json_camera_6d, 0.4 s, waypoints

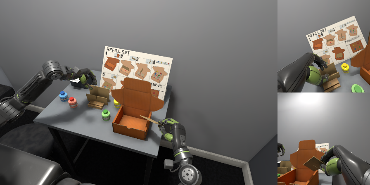R 98 139 696, -55 -22 81, 39 -92 2, 0, tips 15 40 124, 23 52 125, 7 53 125, -10 42 56, -22 42 51. L -245 -38 848, 33 67 66, -29 74 -60, 18, tips 15 -31 125, 24 -63 126, 6 -64 125, -10 -40 66, -21 -39 59. Base. Camera 1506, 3 -76 -65
{"right": {"position": [0.098, 0.139, 0.696], "rotation": [-0.739, -0.325, -0.590, 0.391, -0.920, 0.017], "gripper": 0.000, "thumb": [0.015, 0.040, 0.124], "index": [0.023, 0.052, 0.125], "middle": [0.007, 0.053, 0.125], "ring": [-0.010, 0.042, 0.056], "little": [-0.022, 0.042, 0.051]}, "left": {"position": [-0.245, -0.038, 0.848], "rotation": [0.899, -0.002, -0.438, -0.293, 0.741, -0.605], "gripper": 0.018, "thumb": [0.015, -0.031, 0.125], "index": [0.024, -0.063, 0.126], "middle": [0.006, -0.064, 0.125], "ring": [-0.010, -0.040, 0.066], "little": [-0.021, -0.039, 0.059]}, "base": [0.000, 0.000, 0.000]}

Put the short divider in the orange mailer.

{"right": {"position": [0.024, 0.109, 0.718], "rotation": [-0.507, -0.616, -0.603, 0.455, -0.785, 0.420], "gripper": 0.000, "thumb": [0.018, 0.059, 0.116], "index": [0.021, 0.042, 0.121], "middle": [0.005, 0.044, 0.120], "ring": [-0.011, 0.042, 0.056], "little": [-0.022, 0.042, 0.050]}, "left": {"position": [-0.146, -0.020, 0.761], "rotation": [0.871, 0.005, -0.491, -0.361, 0.685, -0.632], "gripper": 0.018, "thumb": [0.015, -0.031, 0.125], "index": [0.024, -0.062, 0.126], "middle": [0.006, -0.064, 0.125], "ring": [-0.010, -0.040, 0.065], "little": [-0.021, -0.039, 0.060]}, "base": [0.000, 0.000, 0.000]}
